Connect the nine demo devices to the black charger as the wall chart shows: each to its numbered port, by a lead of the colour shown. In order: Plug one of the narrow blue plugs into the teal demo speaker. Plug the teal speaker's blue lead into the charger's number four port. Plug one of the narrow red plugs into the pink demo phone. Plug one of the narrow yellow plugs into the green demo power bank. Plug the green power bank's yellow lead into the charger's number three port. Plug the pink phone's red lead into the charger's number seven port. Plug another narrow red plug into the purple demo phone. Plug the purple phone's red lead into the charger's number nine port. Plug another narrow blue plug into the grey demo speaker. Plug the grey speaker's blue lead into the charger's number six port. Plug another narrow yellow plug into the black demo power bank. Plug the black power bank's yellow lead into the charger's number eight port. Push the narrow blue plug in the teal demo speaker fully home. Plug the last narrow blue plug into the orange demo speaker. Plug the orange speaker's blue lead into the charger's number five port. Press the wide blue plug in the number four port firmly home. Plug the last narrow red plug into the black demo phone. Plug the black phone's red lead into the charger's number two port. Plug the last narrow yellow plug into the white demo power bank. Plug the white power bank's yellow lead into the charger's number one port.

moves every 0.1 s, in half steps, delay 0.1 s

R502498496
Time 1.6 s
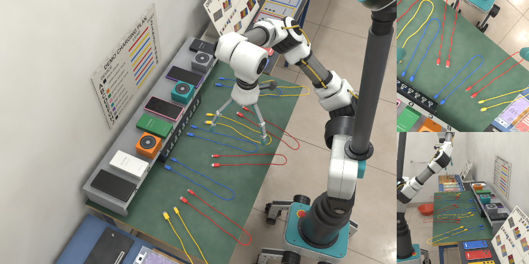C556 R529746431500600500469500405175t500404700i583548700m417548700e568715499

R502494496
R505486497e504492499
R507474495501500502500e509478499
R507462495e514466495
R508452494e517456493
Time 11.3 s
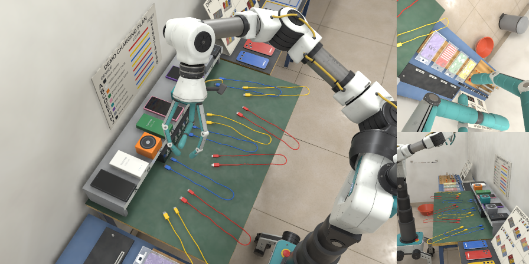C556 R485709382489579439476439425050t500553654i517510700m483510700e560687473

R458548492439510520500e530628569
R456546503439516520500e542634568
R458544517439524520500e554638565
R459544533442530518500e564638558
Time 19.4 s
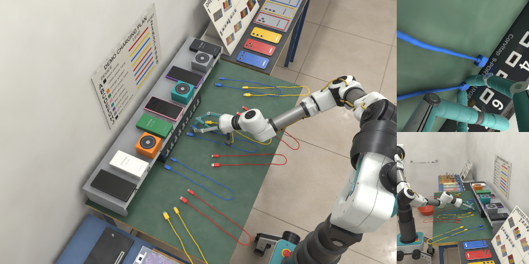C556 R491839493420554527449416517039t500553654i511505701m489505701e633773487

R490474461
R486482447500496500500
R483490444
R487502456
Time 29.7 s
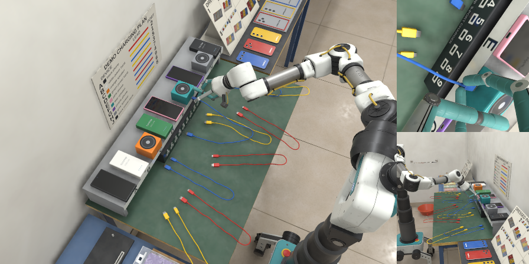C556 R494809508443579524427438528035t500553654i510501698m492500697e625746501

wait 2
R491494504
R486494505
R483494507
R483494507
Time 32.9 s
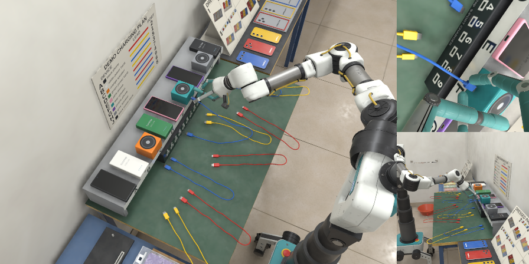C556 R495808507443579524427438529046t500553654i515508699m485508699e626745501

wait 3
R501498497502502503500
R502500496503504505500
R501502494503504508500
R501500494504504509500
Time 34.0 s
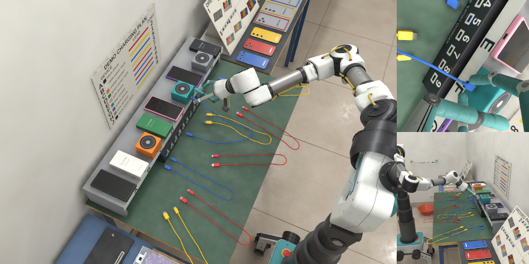C556 R494809506439574529432432529046t500553654i515508699m485509700e629748500

R501502494505504511500
R501502494504504509500
R501500494504506509500
R501502494504506509500
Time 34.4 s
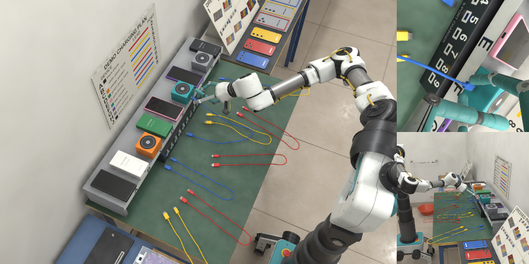C556 R494809506435569532437428529046t500553654i515508699m485509700e630750499

R501502494505506511500
R501502494505504511500
R502500496504504509500
R502500496504504509500
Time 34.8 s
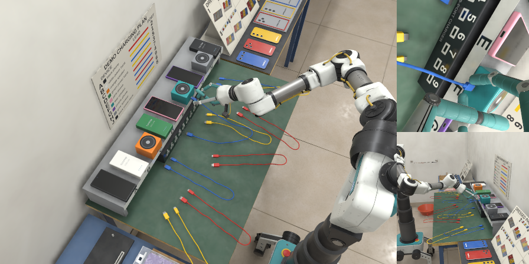C556 R494810506432564536443423529046t500553654i515508699m485509700e631753498

R499500496504504509500
R501502494504504509500
R499504496504504509500
R502508496503504508500
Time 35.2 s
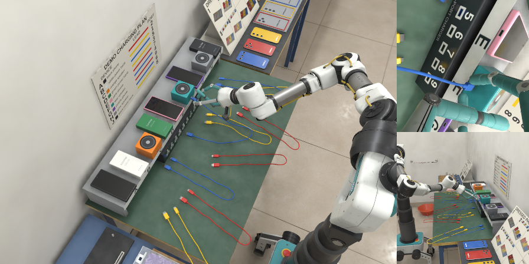C556 R494810506430560539448420529046t500553654i515508699m485509700e632756497

hold
R501502497
hold
hold
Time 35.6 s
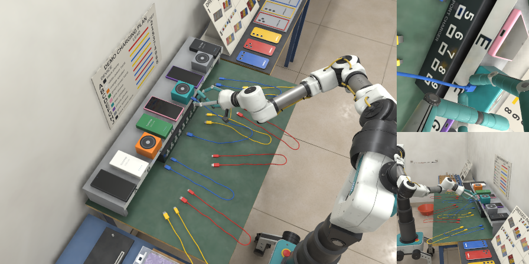C556 R494811506429558541450418529046t500553654i515508699m485509700e633757496

hold
Ri494497498m506496498
hold
Ri494497499m506497499
Ri495498499m505497499
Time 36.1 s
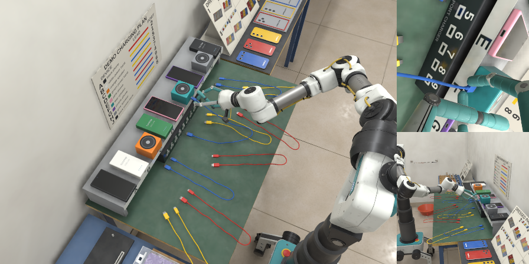C556 R494811506429558541450418529038t500553654i510506698m490505698e633757496

Ri495498499m505497499
Ri495497499m506497498
Rm507498498
Ri494498499m509499497
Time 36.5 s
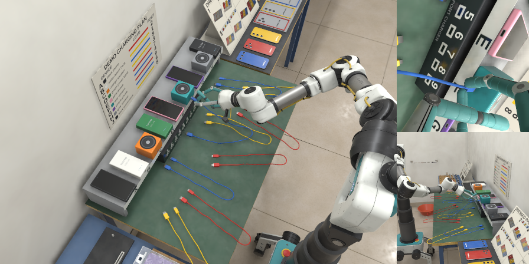C556 R494811506429558541450418529035t500553654i508504698m491503698e633757496

Ri493498498m510500497
Ri491499497m510501497
hold
hold
R501496497500498500500i488495496
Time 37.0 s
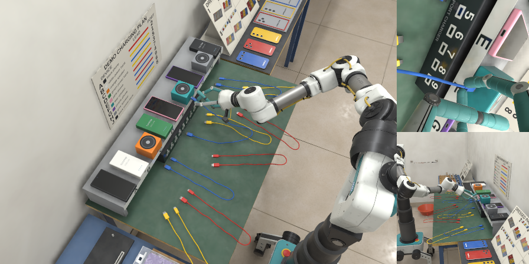C556 R494811506429558541450418529035t500553654i508504698m491504698e633757496

R502494499501496502500
R503494501i486494494
R503494501500494500500i486495494
R503494501i486495494
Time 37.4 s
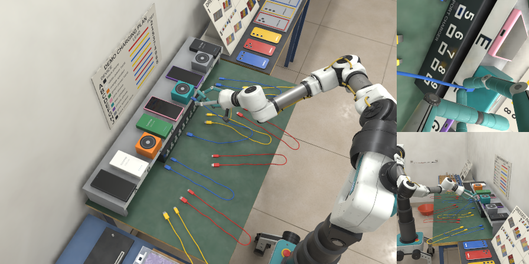C556 R494811506428557540450418528034t500553654i506503698m490503698e634756496

R503494501500494500500i486496494
R503494501500494500500
R504494502
R501494502500496500500
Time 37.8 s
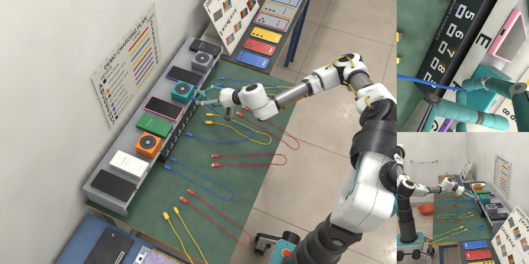C556 R494810507427558537449418526034t500553654i504503697m489503699e635755497

R498494501501496502500
R494492502
R489492502
R489492502500498500500
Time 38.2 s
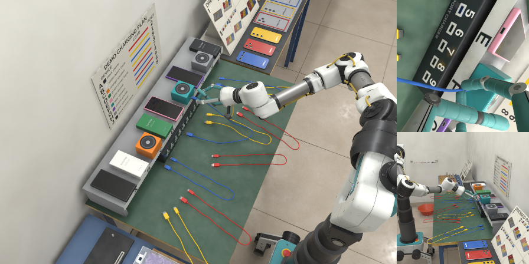C556 R494810508426557536449418525033t500553654i503501696m489502698e635754497

hold
Ri497502501m511503498
Ri495503502
Ri492504501
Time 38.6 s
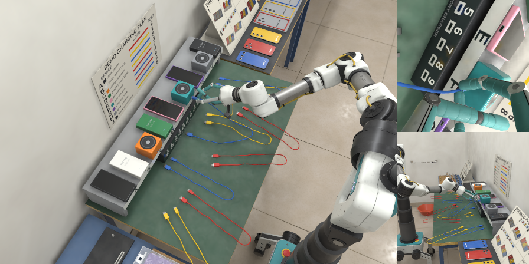C556 R494810508426557536448418525033t500553654i503498695m488500698e635754497

hold
Ri494505500m512503497
R497498499
R503498501
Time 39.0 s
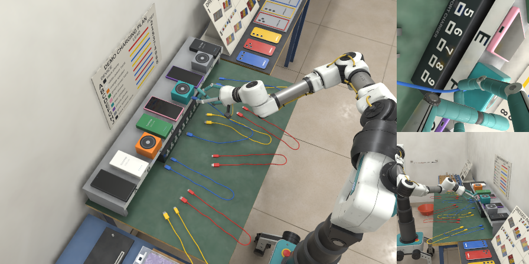C556 R494810508426558536448418525033t500553654i501498697m488500699e635754497

R510500500
R514500500
R514500500
Ri492501498
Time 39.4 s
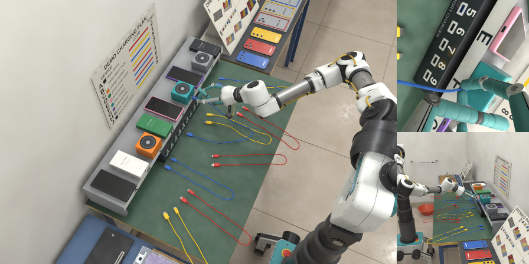C556 R495810508426557535449418525034t500553654i504502699m490506699e637753498

Ri490499497m509498497
Ri491499497m507498498
Ri491499498
Ri491500498m507499498
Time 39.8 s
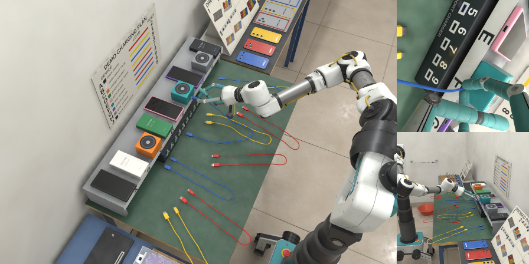C556 R496810508426557535449418525034t500553654i504503700m491507699e637753498

Ri506504499m493504500
Ri506503499m494503499
Rm494501498
Ri508504500m496501500
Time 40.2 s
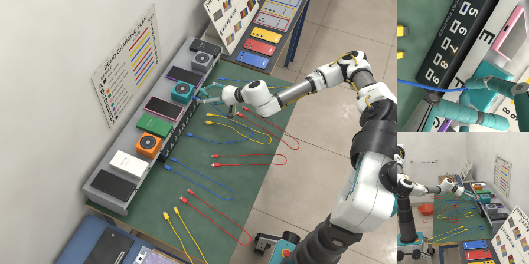C556 R496810508426557536449418525041t500553654i509506699m486510698e637753498

Ri507504501m499500501
Ri508505501
Ri508506502
Ri507507503
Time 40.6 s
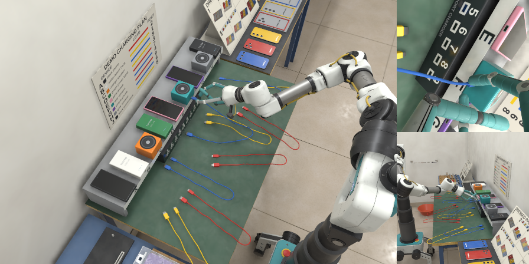C556 R496810508426557535449418525047t500553654i516509699m485510699e637753498

Ri503506503
Ri498505502
Ri495497499
Ri496495498
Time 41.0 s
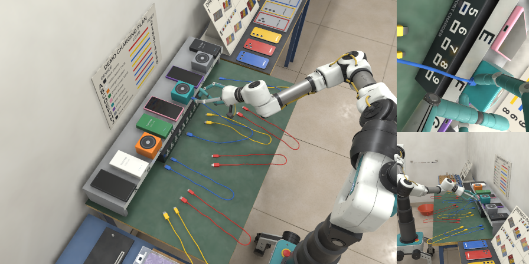C556 R496810508426557536449418525050t500553654i517514701m485510699e637753498

Ri498495498
Rm500499501
hold
hold
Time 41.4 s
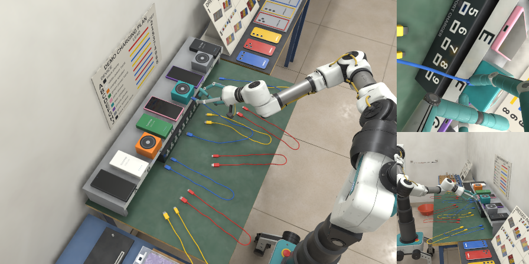C556 R496810508426557536449418525046t500553654i515509699m485509700e637753498

R497498492500502500500
R492500488502504499500
R490502485502506499500e482510498
R489504488500506500500
hold
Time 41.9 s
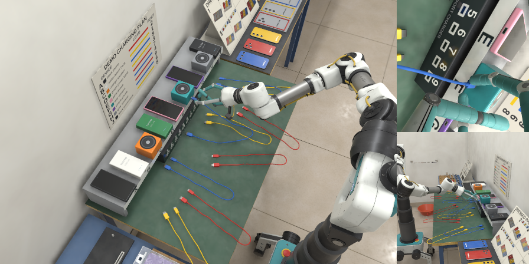C556 R495811507427557538449418526046t500553654i515509699m485509700e635755497

R498500494
hold
hold
Ri494496498m506496498
hold
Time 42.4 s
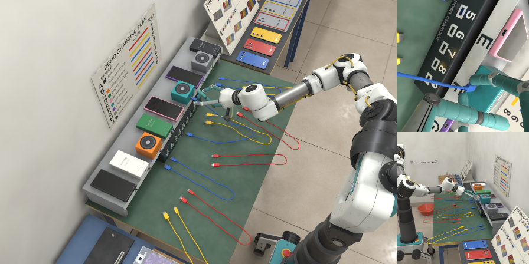C556 R494811507428557538449418527046t500553654i515509699m485509700e634755497

Ri495497499m506496499
Ri496497499m505497499
Ri495497499m505497499
Rm506498498
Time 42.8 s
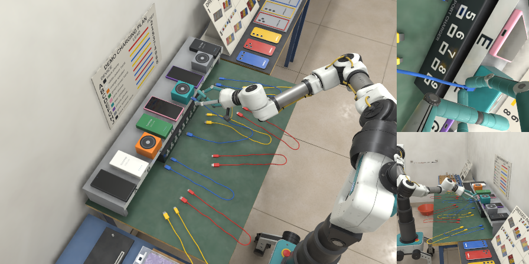C556 R494811507428557538449418527036t500553654i509505698m491504698e634755497

Ri495499499m507499498
Ri494499499m509500497
Ri493500499m509500497
Ri491500498m510501497
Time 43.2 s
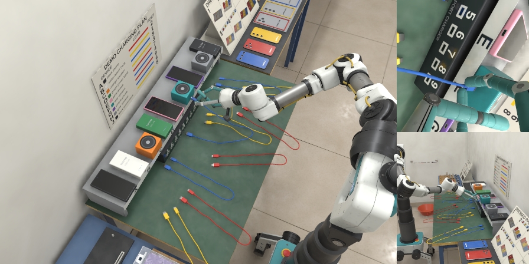C556 R494811507428557538449418527036t500553654i510504699m492503698e634755497

Ri490500497
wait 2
Ri503502499m497502499
hold
Ri503501499
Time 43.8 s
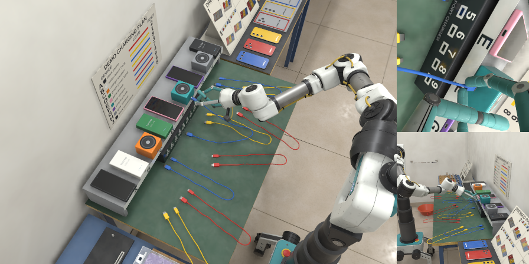C556 R494811507428557538449418527037t500553654i510506698m492505697e634755497

Ri506503501m495502501
Ri504502501m495503502
Ri502502501
Ri500501501
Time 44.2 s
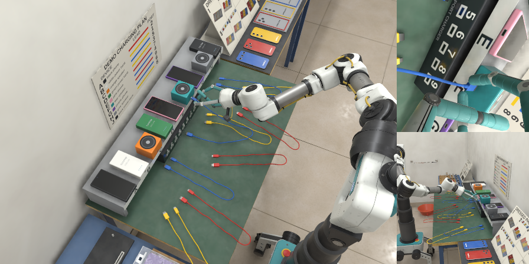C556 R494811507428557538449418527046t500553654i516508699m486508698e634755497

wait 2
R499500496502502499500m500500501
hold
R499500496
R501498497501502502500
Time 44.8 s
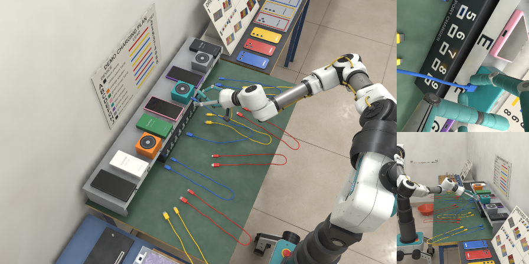C556 R494812506428558539449418527047t500553654i516509699m485509700e633756497

hold
hold
R501496497500500500500
hold
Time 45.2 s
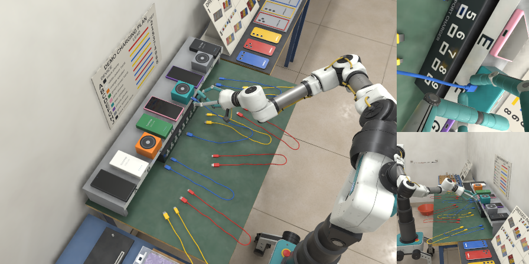C556 R494812506428557539450418527047t500553654i516509699m485509700e633756497

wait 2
Ri494497499m507496498
hold
Ri494497498m506496498
Ri494497498m506497498
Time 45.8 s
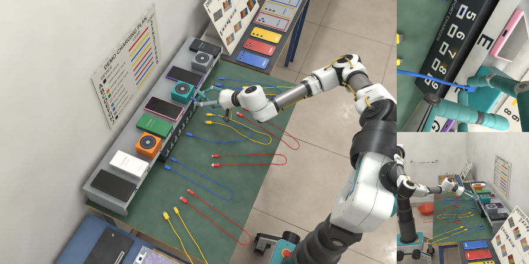C556 R494812506428557539450418527038t500553654i511506698m491505698e633756497

Ri494496498m506498498
R501498497m506499499
Rm507500499
Rm508501499
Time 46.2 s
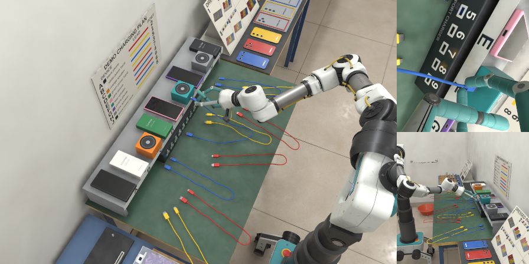C556 R494812506428557539450418527036t500553654i510504698m492503698e633756497

Rm509501497
Rm510501497
hold
hold
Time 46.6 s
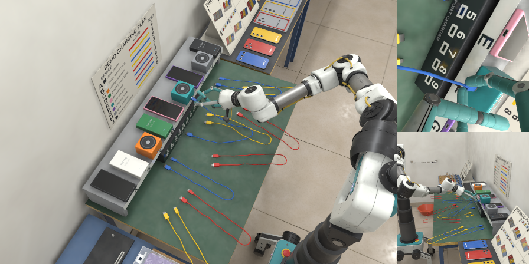C556 R494812506428557540450418527036t500553654i511505698m493503698e633756497

R501496497500498500500
R502494499
R503492501500496500500
R504492502500496500500
R505492504500494500500
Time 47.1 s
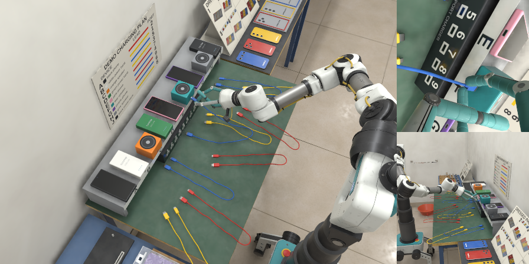C556 R494811507428557538449418527035t500553654i511504699m494503698e634755497

R502492503i493498498
R501492504500496500500
R498492504
R493492505
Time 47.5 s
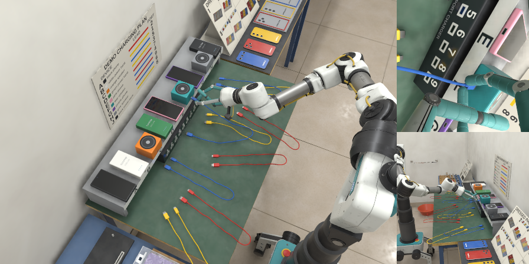C556 R495811508427558536448418526035t500553654i512503698m495503698e635753498

R491492504
R489492502
R492494503
Ri492503499m507504499
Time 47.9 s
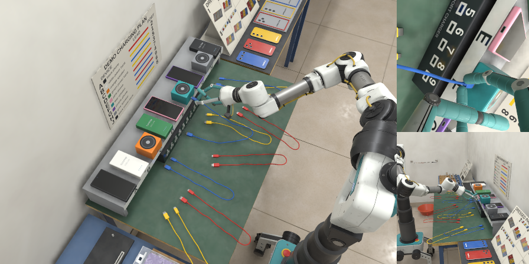C556 R494810508427558536448418525035t500553654i513500698m495501697e635753498

Ri492504499
hold
Ri493504499
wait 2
R492494506
R490492507
R487492509
